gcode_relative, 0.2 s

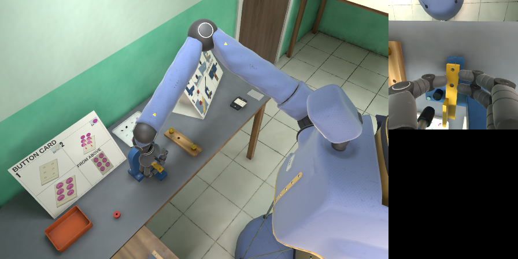R 727 -19 68, -4 -15 -99, 44 88 -15, 19, tips 0 -23 159, 15 19 160, -15 19 160. Camera 335 616 1238, 19 -60 -78, -96 -26 -3

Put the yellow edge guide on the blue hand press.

G91 G1 X-1.1 Y0.5 Z-4.8 A0.3 B-0.2 C0.0 S4.2
